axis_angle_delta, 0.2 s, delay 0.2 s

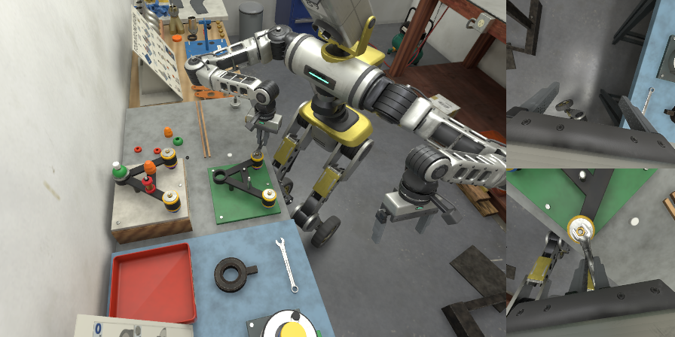R 253 -82 96, 1 0 -100, 44 -90 0, 12. L 303 434 208, 13 22 -97, 87 -50 0, 110. Base. Camera 793 411 836, -45 -44 -78, -73 68 3

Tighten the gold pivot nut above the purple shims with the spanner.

right position: -1.0 -1.2 0.1; rotation: -0.01 0.00 1.00 1.7; gripper: 0.0
left position: 0.0 0.0 0.0
base: 0.0 0.0 0.0
